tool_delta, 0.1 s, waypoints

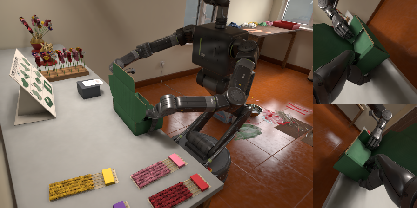R -146 638 1111, -2 97 -25, 51 -21 -84, 41, tips 15 20 124, 21 76 125, 4 76 125, -12 73 122, -27 75 109. L -12 661 893, -24 96 -12, 54 3 -84, 36, tips 15 -21 125, 21 -72 125, 4 -73 125, -12 -73 122, -28 -75 109. Base. Camera 1439, 3 50 87, 100 -6 0

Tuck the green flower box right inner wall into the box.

R500498505505497499495t500503500i500497500m500498500r500498500l500498500 L504500512497501500506t500500500i502489502m500500500r500500499l500500500 B500500500
